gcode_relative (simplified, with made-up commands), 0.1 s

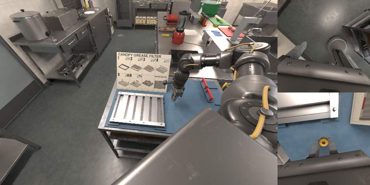R 380 -537 90, 0 0 -100, 82 -57 0, 27. L 418 475 326, 0 0 -100, 0 -100 0, 110. Base. Head -35 48. Camera 115 -46 700, 55 -38 -74, -57 -82 0

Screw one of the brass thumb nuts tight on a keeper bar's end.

T1 G91 G1 X12.9 Y5.8 Z0.2 A0.0 B0.0 C3.8 S1.2
